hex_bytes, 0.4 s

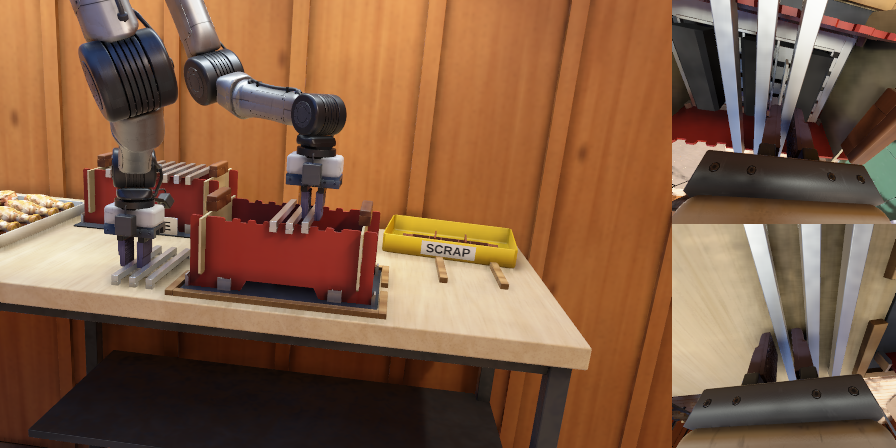R -353 356 1021, 0 100 0, 99 0 -11, 22. L -25 236 1001, 0 100 0, 99 0 -11, 11. Base. Camera 1219, 2 25 97, 100 -7 0

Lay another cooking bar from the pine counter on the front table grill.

7FD80482280F7FE7FFC567FB80482680280080CEE4800800800
